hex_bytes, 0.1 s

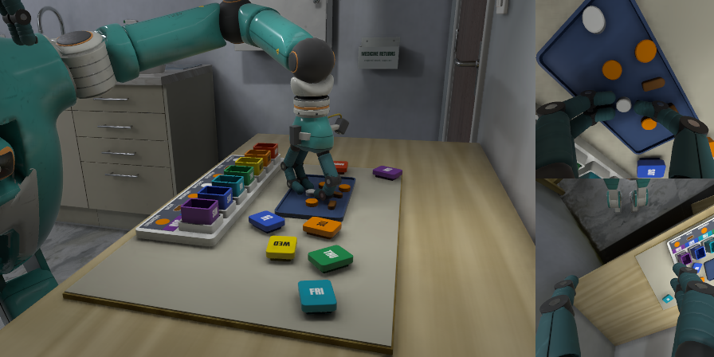R -320 3 467, 0 100 0, 68 0 73, 126, tips 0 -75 146, 12 74 147, -12 74 147. L 70 297 749, 0 100 0, 56 0 -83, 22, tips 0 20 130, 12 -19 130, -12 -19 130. Base. Camera 310, -1 33 94, 100 3 0

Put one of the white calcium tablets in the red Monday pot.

8008008008008008000008008008008008008008008008008008007FB800800800E47800800800800800800800800800800800800
